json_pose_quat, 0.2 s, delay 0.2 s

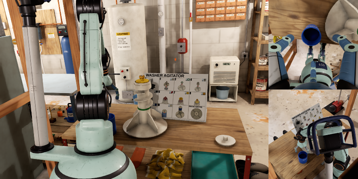R 344 112 929, 0 0 -100, -36 -93 1, 117, tips 0 -67 147, 58 33 147, -58 34 147. Base. Camera -771 -386 1409, 90 26 -33, 26 -96 -7
{"arm": {"position": [0.344, 0.112, 0.929], "rotation": [0.003, 0.983, -0.181, -0.001], "gripper": 0.117, "thumb": [0.000, -0.067, 0.147], "index": [0.058, 0.033, 0.147], "middle": [-0.058, 0.034, 0.147]}, "base": [0.000, 0.000, 0.000]}

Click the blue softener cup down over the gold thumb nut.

{"arm": {"position": [0.337, 0.123, 0.877], "rotation": [0.002, 0.983, -0.185, -0.001], "index": [0.058, 0.034, 0.147]}}
